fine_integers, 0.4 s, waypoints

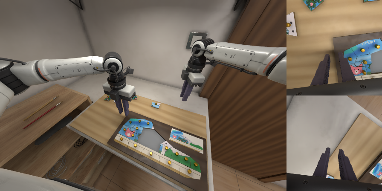R 594 -105 95, 0 0 -100, -97 -25 0, 24. L 431 194 70, -1 -1 -100, -15 -99 1, 24. Base. Camera 151 21 463, 72 18 -67, 24 -97 0
59427,-10540,9473,-24801,19270,-10,2366,43055,19380,6967,31240,-2371,-108,2447,0,0,0

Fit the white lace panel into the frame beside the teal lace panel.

59437,-10559,9477,-24802,19272,-4,2366,50721,25801,6943,30632,6886,20,2447,-2,0,-1
